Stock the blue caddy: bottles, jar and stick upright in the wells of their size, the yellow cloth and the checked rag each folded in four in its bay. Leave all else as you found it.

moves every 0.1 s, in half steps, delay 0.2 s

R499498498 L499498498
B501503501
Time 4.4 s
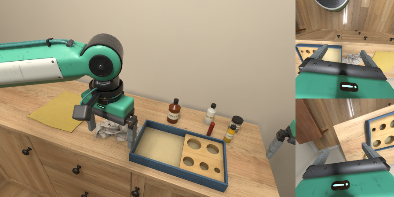C535 R603598319500600500409500542110e637554232 L478587325499600499409500542110e388545311

B504510502
B509519504
B514528506
B518537507
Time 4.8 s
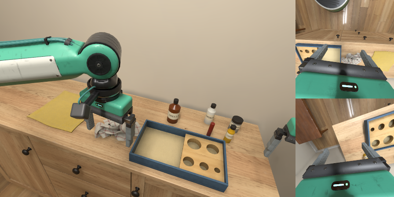C535 R601598321500600501409500542110e635554234 L476586326499600499409499542110e386545312

B521546509
B524552511
B526556512
B527560512
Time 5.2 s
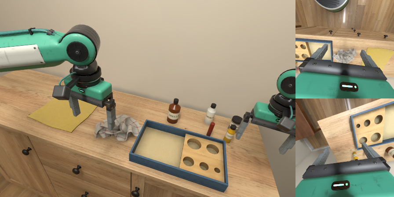C535 R585598338500600500408500539110e624554250 L460587341499600499408500539110e372545323

B528562512
B528562513
B528561513
B527558512
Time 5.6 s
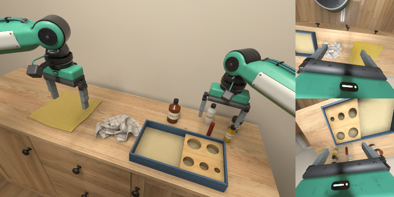C535 R561598363500600500407500536110e603554275 L436587361499600499407500536110e349545339

B525553511
B521547510
B518540508
B515531506
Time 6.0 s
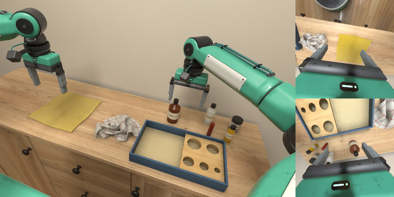C535 R537598386500600500406500533110e582554300 L412587380500600499406500533110e326545355

B511522504
B506512503
hold
hold
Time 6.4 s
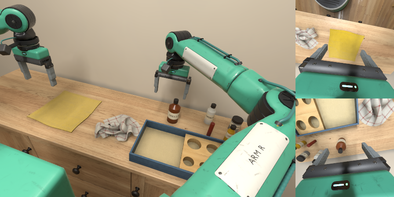C535 R525598397500600500405500531110e570554313 L400587388500600499405500531110e313545363

hold
hold
hold
hold
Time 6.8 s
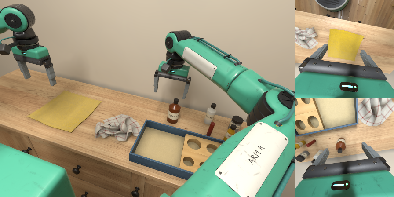C535 R525598397500600500405500531110e569554315 L400587388499600499405500531110e312545364

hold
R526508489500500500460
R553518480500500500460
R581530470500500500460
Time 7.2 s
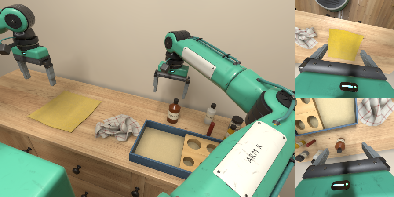C535 R525598397500600500405500531109e569554315 L400587388500600499405500531110e312545364

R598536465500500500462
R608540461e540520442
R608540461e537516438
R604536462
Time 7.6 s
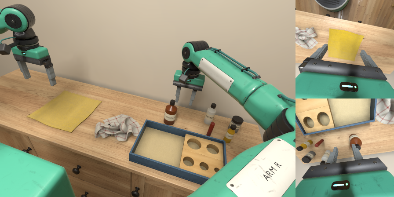C535 R543605391500600500405500531040e576558306 L400587388500600499405500531110e312545364

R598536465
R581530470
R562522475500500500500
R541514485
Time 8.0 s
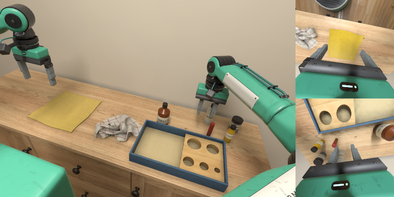C535 R565613384500600500405500531040e584562293 L400587388499600499405500531110e312545364

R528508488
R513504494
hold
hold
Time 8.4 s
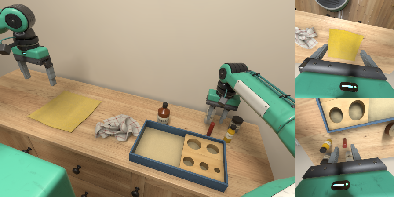C535 R574617381500600500405500531040e586564288 L400587388499600499405500531110e312545364

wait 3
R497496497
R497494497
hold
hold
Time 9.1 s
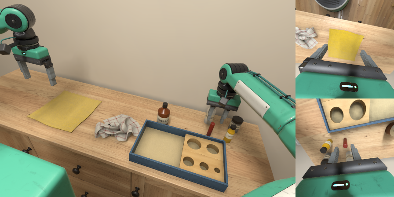C535 R574617381500600500405500531040e586564288 L400587388499600499405500531110e312545364

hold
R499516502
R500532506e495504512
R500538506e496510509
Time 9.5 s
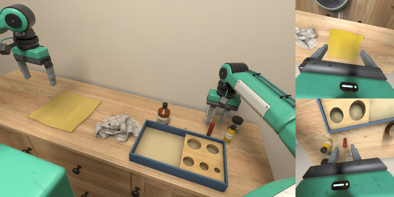C535 R574616381500600500405500531040e586564288 L400587388499600499405500531110e312545364

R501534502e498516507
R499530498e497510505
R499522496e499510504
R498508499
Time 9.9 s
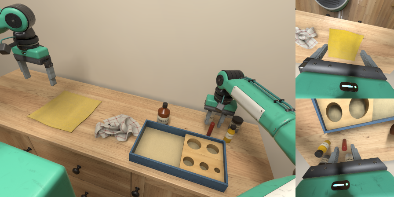C535 R574625382500600500405500531040e586566289 L400587388499600499405500531110e312544364

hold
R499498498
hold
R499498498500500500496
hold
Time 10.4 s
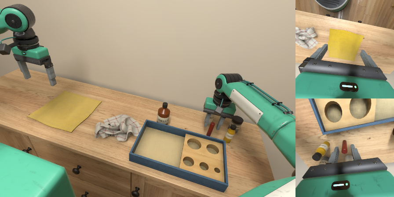C535 R574627382500600500405500531040e586568289 L400587388499600499405500531110e312545364

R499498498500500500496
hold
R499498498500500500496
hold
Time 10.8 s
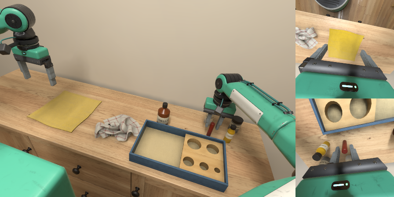C535 R574627382500600500405500531033e586568289 L400587388499600499405500531110e312545364

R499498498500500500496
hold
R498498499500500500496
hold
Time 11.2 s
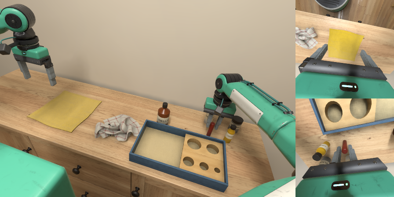C535 R574627382500600500405500531025e586568289 L400587388499600499405500531110e312545364

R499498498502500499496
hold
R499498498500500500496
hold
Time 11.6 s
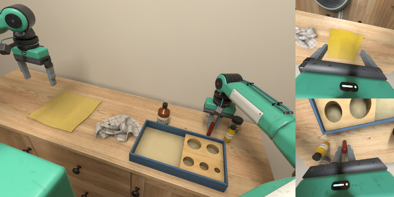C535 R574627382500600500405500531018e586568289 L400587388499600499405500531110e312545364

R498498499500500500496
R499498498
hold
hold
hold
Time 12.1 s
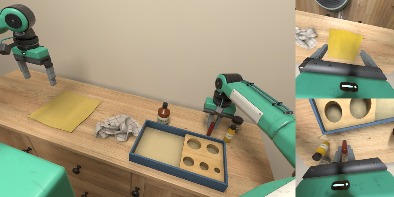C535 R574627382500600500405500531017e586568289 L400587388499600499405500531110e312545364

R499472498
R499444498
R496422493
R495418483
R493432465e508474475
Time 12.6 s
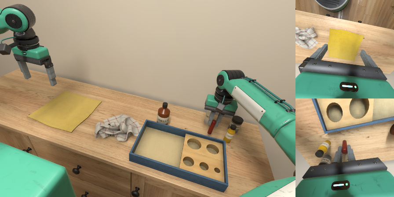C535 R574622382500600500405500531017e586566289 L400587388499600499405500531110e312545364

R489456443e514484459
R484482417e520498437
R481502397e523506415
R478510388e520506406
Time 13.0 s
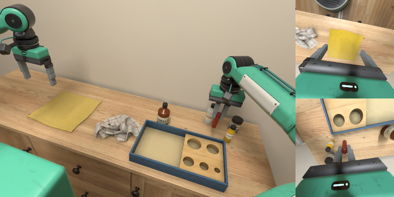C535 R573608375500600501405500531017e588561282 L400587388499600499405500531110e312545364

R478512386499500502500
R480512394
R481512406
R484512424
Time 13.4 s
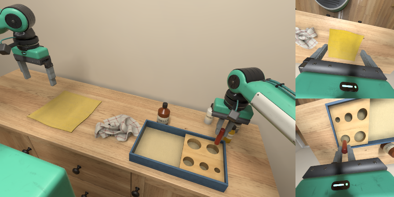C535 R569609352500600501405500531017e593563262 L400587388499600499405500531110e312545364

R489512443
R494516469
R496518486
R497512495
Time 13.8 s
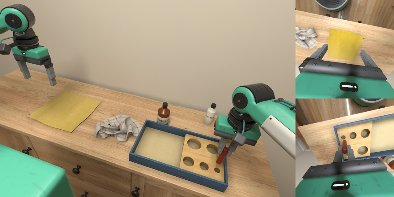C535 R566612336500600501405500531017e593565247 L400587388499600499405500531110e312545364

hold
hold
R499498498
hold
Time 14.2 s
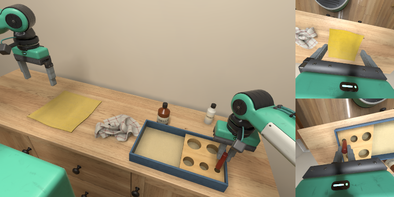C535 R566615334500600500405500531017e593566245 L400587388499600499405500531110e312545364

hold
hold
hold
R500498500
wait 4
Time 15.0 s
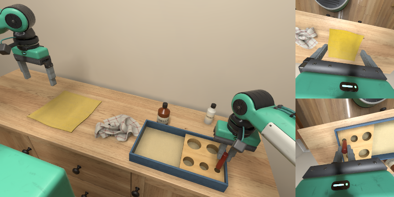C535 R566615334500600500405499531017e593566245 L400587388499600499405500531110e312545364

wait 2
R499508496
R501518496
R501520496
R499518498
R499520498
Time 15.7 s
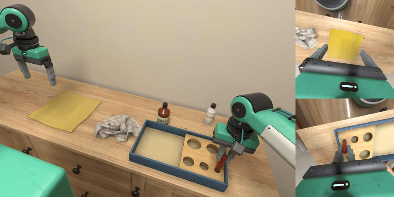C535 R566618334499600500405499531017e593566245 L400587388499600499405500531110e312545364

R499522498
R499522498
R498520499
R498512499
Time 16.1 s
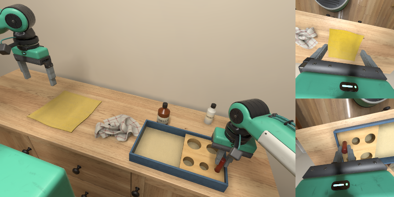C535 R566622334499600500405499531017e593567244 L400587388499600499405500531110e312545364

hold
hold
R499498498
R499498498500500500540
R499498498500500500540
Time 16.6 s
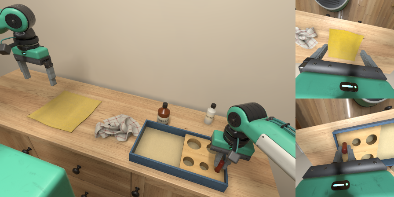C535 R566625334500600500405500531017e593568244 L400587388499600499405500531110e312545364

R498498499500500500538
hold
hold
R499498498
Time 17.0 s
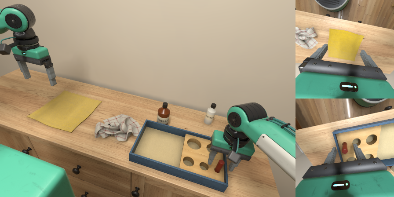C535 R566625334499600500405499531066e593568244 L400587388499600499405500531110e312545364

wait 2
R499494498
R501476502
R507458511
R520458528e500486529
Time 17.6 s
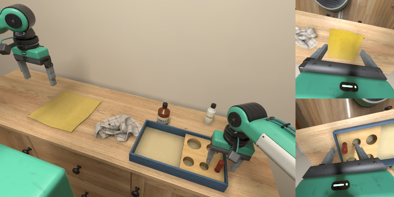C535 R566625334499600500405499531068e593568244 L400587388499600499405500531110e312545364

R534470549e502486545
R551480573e501490564
R564486591e497490582
R570488597
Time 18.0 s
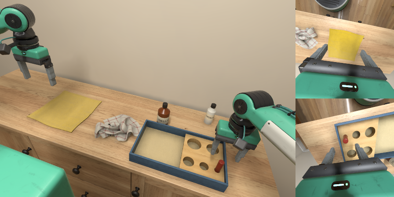C535 R570617340499600500405499531068e593565249 L400587388499600499405500531110e312545364

R570486599
R570488599
R572492599501500498500
R570500597e469498608
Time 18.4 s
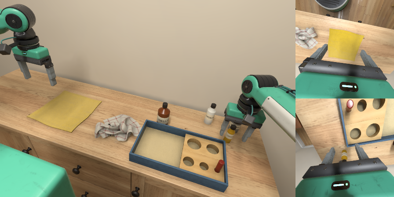C535 R585615361499600500405499531068e592564267 L400587388499600499405500531110e312545364

R566508592e462496604
R554514577
R542514557
R529510540
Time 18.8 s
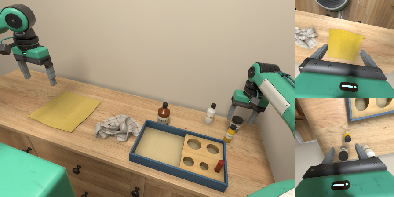C535 R599615382499600499405499531068e585563289 L400587388499600499405500531110e312545364

R519508524
R509504512
hold
hold
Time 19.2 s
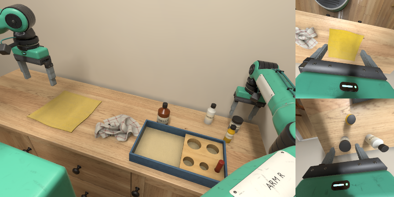C535 R606618392499600499405499531068e579564302 L400587388499600499405500531110e312545364

hold
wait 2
R497496497
hold
hold
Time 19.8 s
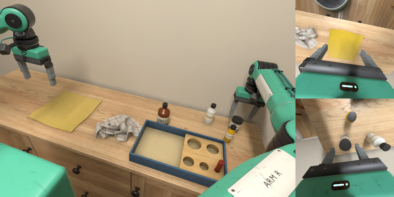C535 R607618392500600500405500531068e579564303 L400587388499600499405500531110e312545364

hold
R498512499
R498528499
R498534499
R498532501
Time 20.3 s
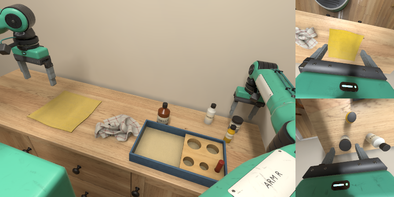C535 R607619392500600500405500531068e579565302 L400587388499600499405500531110e312545364

R498524501
R498518499
hold
hold
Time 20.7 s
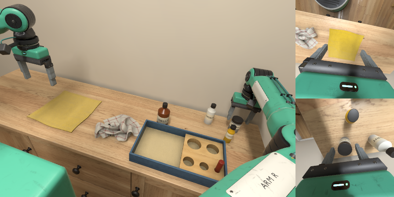C535 R606626392500600500405500531068e579568303 L400587388499600499405500531110e312545364

hold
hold
R499498498500500500496
hold
R498498499500500500496
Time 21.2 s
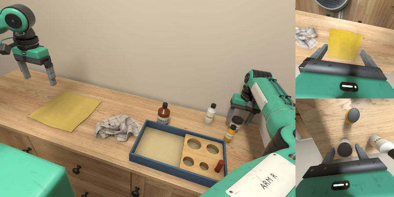C535 R606627392500600500405500531068e579569303 L400587388499600499405500531110e312545364

R498498499502500499496
R498498499502500499496
R499498498500500500496
R499498498500500500496
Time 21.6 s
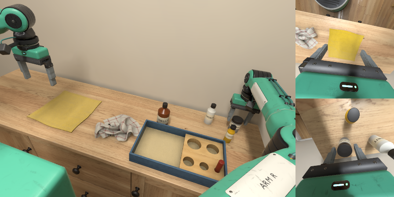C535 R606627393500600500405500531060e579569303 L400587388499600499405500531110e312545364

R499498498500500500496
R499496496500500500496
R497496497500500500496
R498498499500500500496
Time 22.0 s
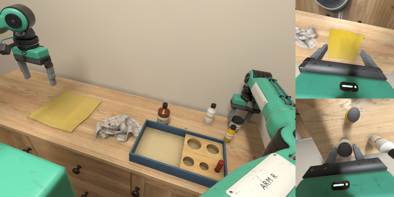C535 R606627393500600500405500531052e579569303 L400587388499600499405500531110e312545364

R499498498500500500496
R499498498500500500496
hold
R498498499500500500496
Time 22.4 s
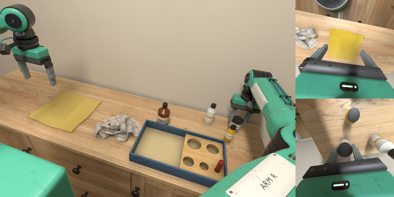C535 R606627392499600500405499531046e579569303 L400587388499600499405500531110e312545364

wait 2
R499470498
R499438498e494470508
R497406495e496452507
R492394492
R481404482
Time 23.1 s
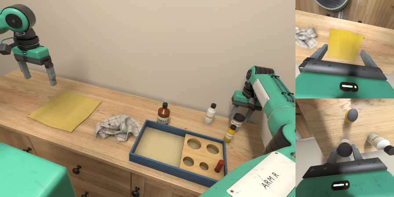C535 R607621393499600500405499531046e579566303 L400587388499600499405500531110e312545364

R466430468
R447458448
R427478430
R416492419e534502418
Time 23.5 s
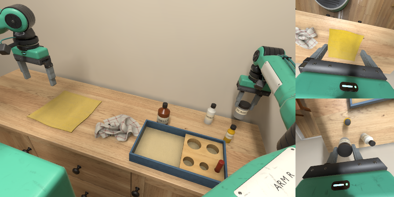C535 R603602389500600500405500531046e581558298 L400587388499600499405500531110e312545364

R411498414e529506422
R408502413e523510425
R414506418e517506433
R428522432
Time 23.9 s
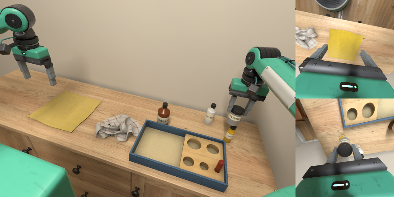C535 R586600373501600501405500531046e588558280 L400587388499600499405500531110e312545364

R445536449
R465552468
R483558482
R492548492
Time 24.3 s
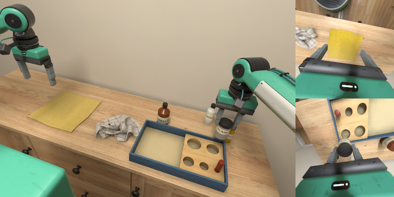C535 R571604359500600501405500531046e592560268 L400587388499600499405500531110e312545364

R497532495
R497514497
hold
hold
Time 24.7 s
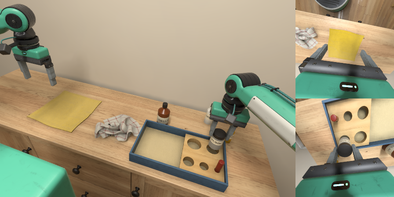C535 R569615357499600500405499531046e592564266 L400587388499600499405500531110e312545364

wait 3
R500508500
R500516500
R500520500502500499500
R500516500
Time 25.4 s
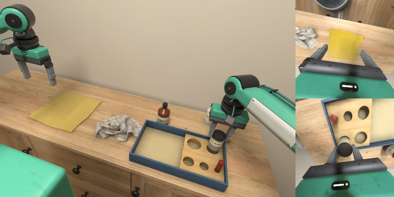C535 R569616357499600500405499531046e592564266 L400587388499600499405500531110e312545364

R499518498
R498522499
R499524498
R499520498
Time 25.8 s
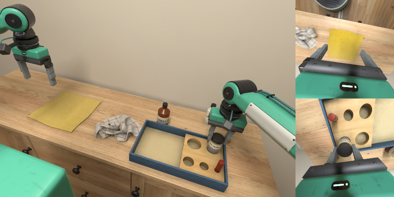C535 R569620357500600501405499531046e592566265 L400587388499600499405500531110e312545364

R499510498
R498502499
hold
hold
